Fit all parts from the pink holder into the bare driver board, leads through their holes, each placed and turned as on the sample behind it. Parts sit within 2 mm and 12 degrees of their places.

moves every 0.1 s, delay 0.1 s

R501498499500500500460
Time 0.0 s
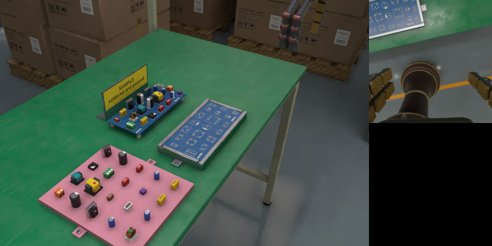C537 R577594461501600499567500574132e610444403

R495500497500502500460
R486502494500504500460
R475505490500508500500
R465506487500512500460
R455509483500514501460
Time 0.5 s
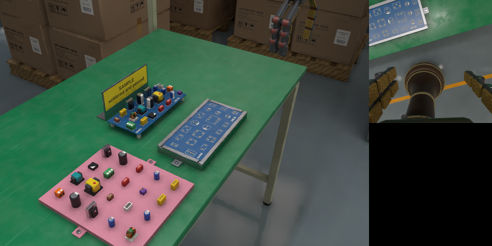C537 R569595459501600499573500568117e606445403

R447511480500515501460
R442513478500516501460
R440513478500517501460
R440513478500517501460
R441514479500517501460
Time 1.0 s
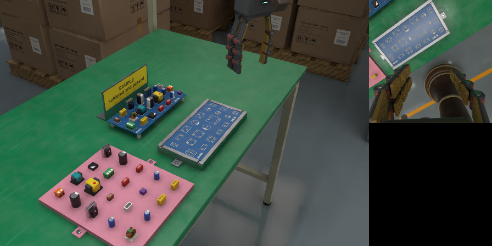C537 R540602449501600499590499544071e590452402

R441514479500517502462
R441515479500516502500
R441515480500516501500
R442516480500517501500
R442517480500517502500
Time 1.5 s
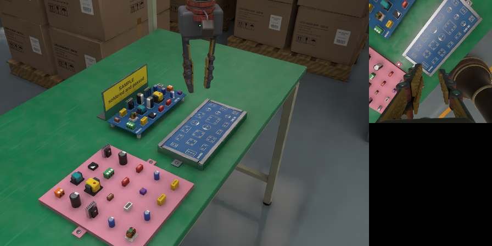C537 R508611438502600500599498515028e570465398

R442518480500517502500
R443518480500517502500
R443519481500517502500
R444521481500516502500
R444523481500516502500
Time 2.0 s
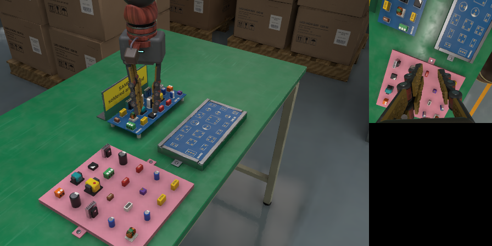C537 R477622428501600500599499484028e552483393

R445525481500517502500
R446528482500517501500
R452530484500515501500
R461531486500513502500
R472529490500511502500
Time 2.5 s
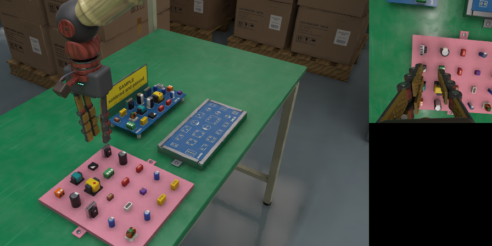C537 R449637418502600500590498456028e537514388

R483528494500508502500
R493525498500505502500
R499519500
R502511500
R503507500
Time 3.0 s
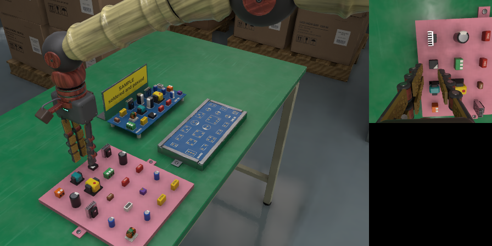C537 R441651416501600500585499447028e533539385

R504503500
R504500500
hold
hold
hold
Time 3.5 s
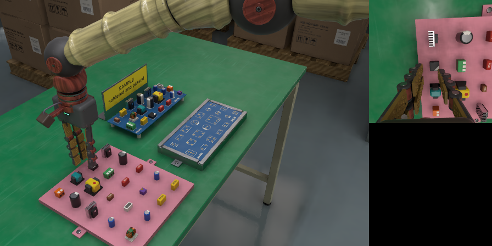C537 R441653416500600500585500447028e534543385

hold
R511502501
R516506503500500499500
R514507503
R507505501500500500488
hold
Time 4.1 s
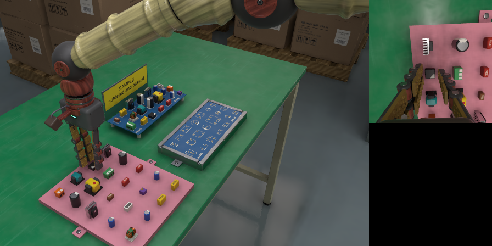C537 R444656418501600500585499447028e534541386

hold
R503497499
hold
hold
R504497499
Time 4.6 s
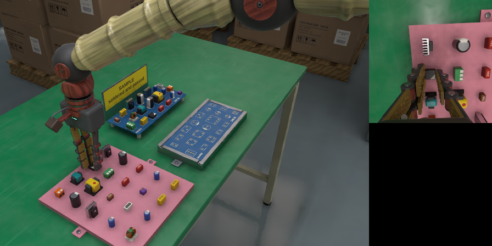C537 R444657417501600500585499447020e534542386

R504492499500500500496
R504485499
R503474499
R504467500
R514467504500495500500
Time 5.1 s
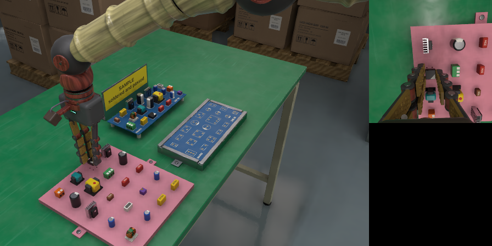C537 R444651417501600500585499447019e534535386

R527474508500488499500
R541481514500481499500
R551487517500474499500
R557493519499469499500
R558496519499467499500
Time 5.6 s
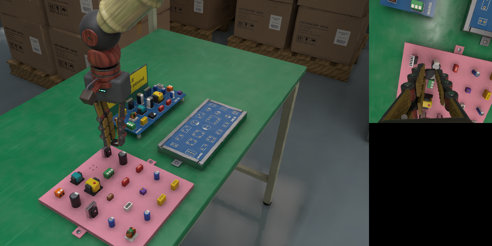C537 R463641423501600500597499477019e540510390

R558498519500467499500
R557498519500466499500
R556498519500466499500
R556499519500466499500
R557499519500466499500
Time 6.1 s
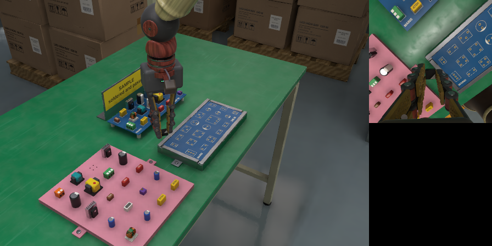C537 R492641433501600500593499537019e551493398

R556501519500466499500
R551505517500469499500
R545510515500473499500
R532515511500480500500
R521519506500487500500
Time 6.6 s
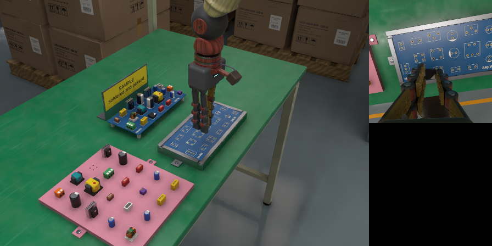C537 R518644442501600499560500580019e563486407

R510516503
R504510501
R501502500
R501499499500499500500
hold
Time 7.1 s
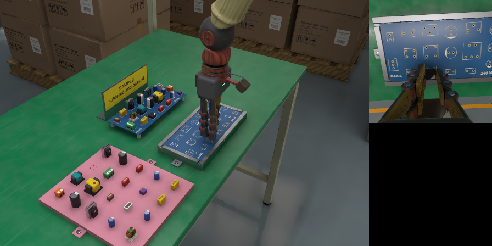C537 R521651443501600500553500584019e563491410

R501498500500500500500
hold
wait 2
R502498500
R503498500
R503497500
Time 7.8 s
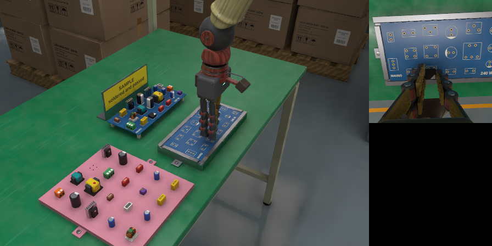C537 R521650443502600500553499585019e563491410

R503497500
R502497500
hold
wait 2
R501501501500500501500
R502503501
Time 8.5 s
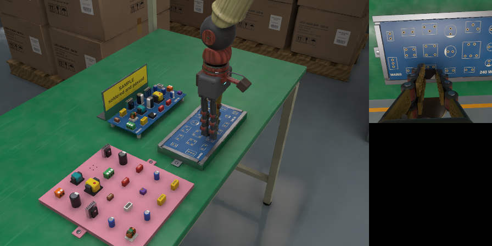C537 R522650443502600500553500585019e563490410

R502504501
R501502501
R501502500
R501502500
R501502500
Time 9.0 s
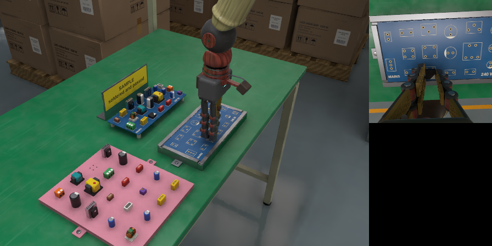C537 R522652444501600500553500585019e563492411

R501501500
R501501500
R502501500
hold
hold
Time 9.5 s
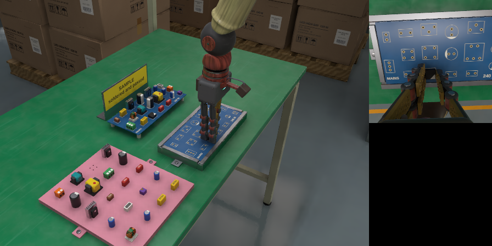C537 R522654444501600500553500585019e563494411

R501499500500500500510
R501499500500500500506
hold
hold
hold
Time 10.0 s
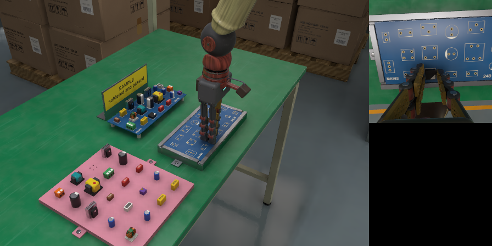C537 R522654444501600500553500585027e563494411

hold
R502495500
R502490500
R497483496500503501493
R488478489500508501500
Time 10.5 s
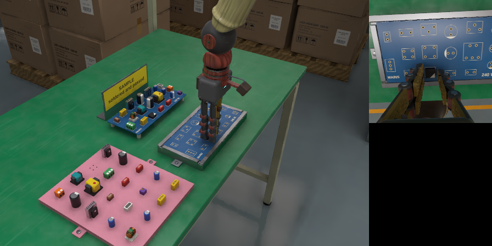C537 R522652443501600500553500585025e563492411

R477479480500515500500
R466485470500522499500
R459492463499528499500
R455496462500531500500
R456497462500533501500
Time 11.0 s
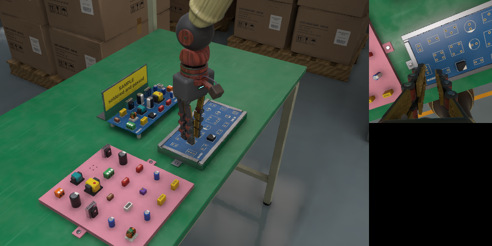C537 R505645430501600500580499560019e557488401

R458498462499534501500
R457497463499535501500
R457497463500534501500
R457499462500534501500
R457500462500534501500
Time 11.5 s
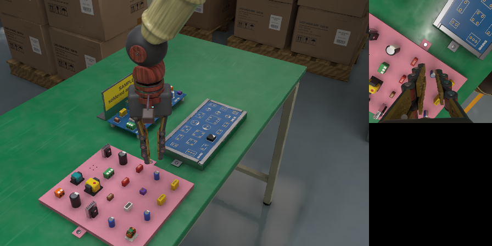C537 R482645410502600500600498502019e546494387

R459502463499533501500
R462505467499530501500
R470510474500524501500
R480515482500517501500
R489515489500510501500
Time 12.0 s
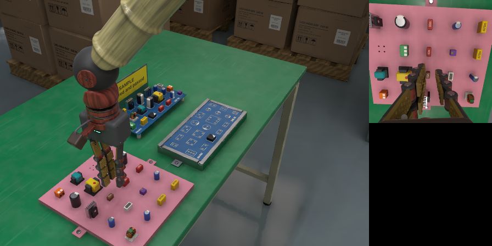C537 R461649393502600500588498452019e537507375

R497512496
R500506500
hold
hold
hold
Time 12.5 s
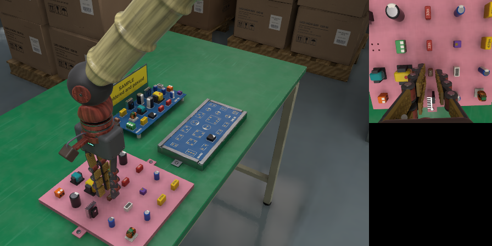C537 R459654392501600500585499447019e535513374

hold
R502502499
R502506499
R502507500
R501504500500501500489
R501501500
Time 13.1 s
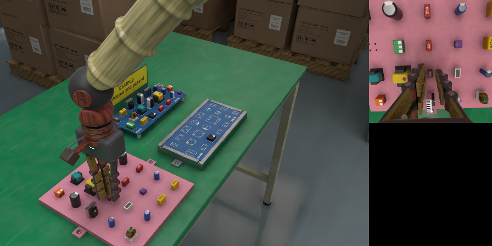C537 R459656391501600500585499447019e535515374

hold
hold
hold
R502498500
hold
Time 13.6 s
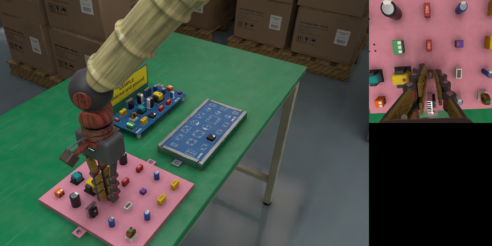C537 R459657391502600500584499446012e535516374

hold
hold
R502495500
R502490500
R501483500
R502479501500498500500
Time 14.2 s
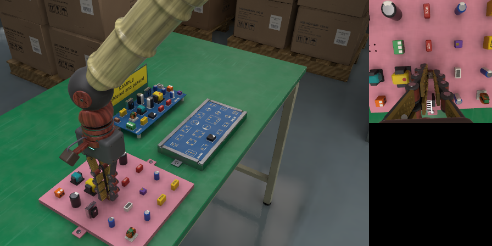C537 R459656391502600500584499446009e535515374

R508474509500491500500
R517473519499483500500
R527478533499472500500
R535486542500462500500
R539493548500455500500
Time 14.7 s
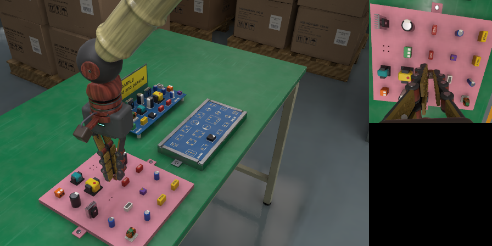C537 R465645399501600500595499468009e539503378

R539496548500452499500
R539499548500450499500
R538500546501450500500
R536503543501455500500
R532505538501461500500
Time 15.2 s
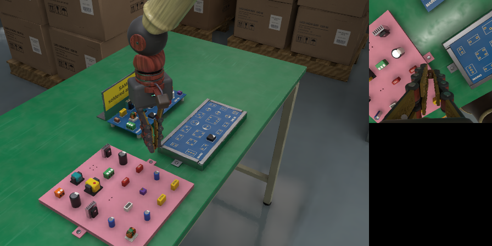C537 R485644424501600500586500551009e549495394

R525511528500471500500
R516515519500481500500
R508514509501490500500
R503509503
R501502500
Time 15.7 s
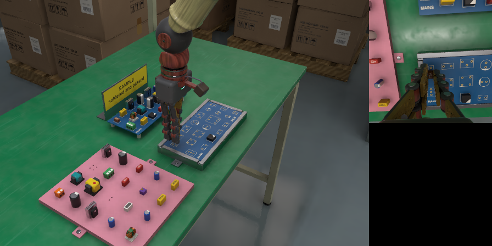C537 R496650437500600499554501584009e553499403

hold
hold
hold
R502499500
R502500500
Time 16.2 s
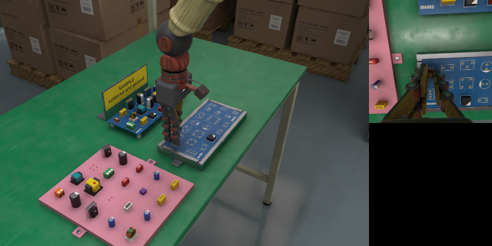C537 R496651437500600500553500585009e553499403

R502502500
R502502500
R501502500
R501501501
R501501500
